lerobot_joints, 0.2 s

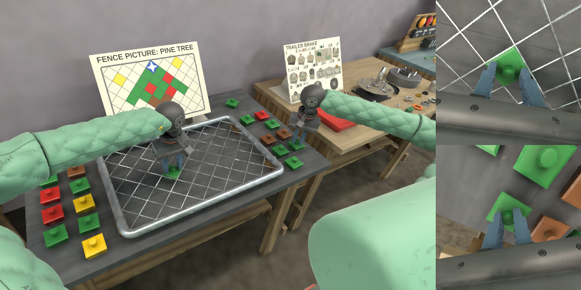R joints 88 98 -82 124 94 -95 88, 502 -594 38, 0 0 -100, 87 49 0, 16. L joints 109 19 -104 105 -74 78 -110, 675 -98 63, 0 0 -100, 21 98 0, 36. Torso joints 472. Base. Camera 143 245 710, 53 -55 -65, -67 -73 7
{"right_j1.pos": 88.4, "right_j2.pos": 97.5, "right_j3.pos": -82.4, "right_j4.pos": 124.4, "right_j5.pos": 93.5, "right_j6.pos": -94.8, "right_j7.pos": 87.9, "right_grip.pos": 15, "left_j1.pos": 109.3, "left_j2.pos": 19.4, "left_j3.pos": -103.9, "left_j4.pos": 105.4, "left_j5.pos": -74.3, "left_j6.pos": 78.5, "left_j7.pos": -109.9, "left_grip.pos": 33, "t1.pos": 472.1, "forward.pos": 0.0, "left.pos": 0.0, "turn_left.pos": 0.0}

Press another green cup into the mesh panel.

{"right_j1.pos": 91.6, "right_j2.pos": 97.2, "right_j3.pos": -83.3, "right_j4.pos": 124.2, "right_j5.pos": 94.4, "right_j6.pos": -96.9, "right_j7.pos": 88.0, "right_grip.pos": 0, "left_j1.pos": 110.0, "left_j2.pos": 19.5, "left_j3.pos": -103.3, "left_j4.pos": 105.4, "left_j5.pos": -73.5, "left_j6.pos": 79.1, "left_j7.pos": -110.1, "left_grip.pos": 33, "t1.pos": 472.1, "forward.pos": 0.0, "left.pos": 0.0, "turn_left.pos": 0.0}
